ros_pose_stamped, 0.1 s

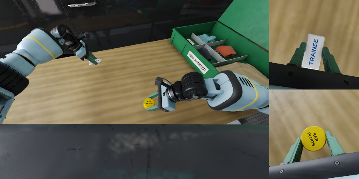R 357 -74 84, 6 58 -81, 100 -10 0, 52. L 669 265 78, 13 -43 -89, -95 -31 1, 39. Base. Head 0 58. Camera 164 0 518, 53 0 -85, 0 -100 0
right_pose: {position: {x: 0.3566, y: -0.0738, z: 0.0843}, orientation: {x: -0.706, y: -0.638, z: -0.227, w: 0.208}}
right_gripper: {position: 0.0522}
left_pose: {position: {x: 0.6687, y: 0.2654, z: 0.0782}, orientation: {x: 0.787, y: -0.572, z: 0.184, w: 0.140}}
left_gripper: {position: 0.0392}
base: {forward: 0.0000, left: 0.0000, turn_left: 0.000}
head: {pan: 0.002, tilt: 1.010}

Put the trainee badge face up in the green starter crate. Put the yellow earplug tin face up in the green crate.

right_pose: {position: {x: 0.3899, y: -0.0877, z: 0.0982}, orientation: {x: -0.742, y: -0.595, z: -0.243, w: 0.191}}
right_gripper: {position: 0.0487}
left_pose: {position: {x: 0.6719, y: 0.2529, z: 0.0916}, orientation: {x: 0.819, y: -0.523, z: 0.196, w: 0.132}}
left_gripper: {position: 0.0354}
base: {forward: 0.0001, left: -0.0001, turn_left: 0.000}
